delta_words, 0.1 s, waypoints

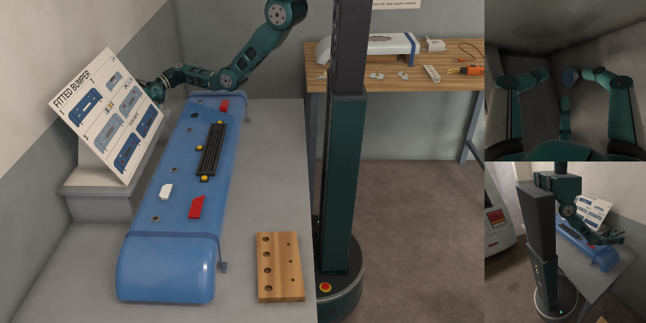R -442 788 1495, -49 79 -36, 64 61 47, 62, tips 0 -39 153, 34 20 152, -34 20 152. Base. Camera 845, -3 56 83, 100 6 0

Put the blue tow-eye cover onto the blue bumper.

R left 2 down 2 near 2 tipaway 0 open 1t500499500i500500500m500500500 B500500500
